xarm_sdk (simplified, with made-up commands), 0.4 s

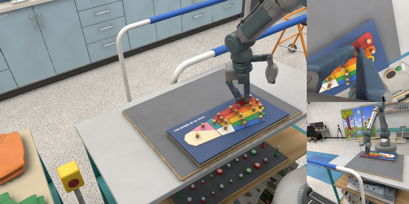R 478 -127 860, -5 -15 -99, -71 -69 14, 11. Base. Camera -133 571 1508, 73 -36 -58, -51 -85 -11
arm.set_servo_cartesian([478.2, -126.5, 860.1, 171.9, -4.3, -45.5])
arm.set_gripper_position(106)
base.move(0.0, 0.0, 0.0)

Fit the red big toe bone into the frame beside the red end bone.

arm.set_servo_cartesian([476.8, -125.7, 851.2, 171.7, -4.0, -45.5])
arm.set_gripper_position(91)
base.move(0.1, -0.1, 0.0)
